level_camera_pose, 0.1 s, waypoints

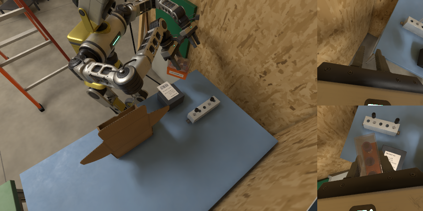R 106 574 576, 53 82 -24, -40 0 -92, 44. L 237 649 827, 58 68 -44, -61 0 -79, 29. Base. Camera 1656, 0 86 50, 100 1 0
R527643394553582476460500408044 L559662457558568456439500421029 B500500500

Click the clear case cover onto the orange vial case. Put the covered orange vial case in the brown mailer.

R527643394553582476460500408034 B496500498
